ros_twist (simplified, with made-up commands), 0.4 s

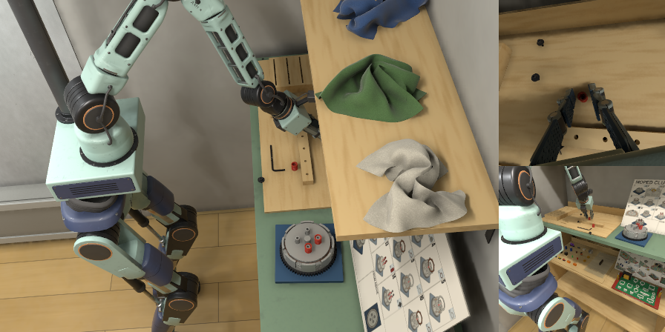R 593 66 899, 61 14 -78, 21 -98 0, 28. Base. Camera 413 -1010 2109, -2 63 -77, 99 -8 -9

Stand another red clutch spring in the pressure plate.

twist: {linear: {x: 0.000, y: 0.001, z: 0.001}, angular: {x: 0.00, y: 0.00, z: 0.00}}
gripper: {position: 0.009}
cmd_vel: {linear: {x: 0.000, y: 0.000}, angular: {z: 0.000}}
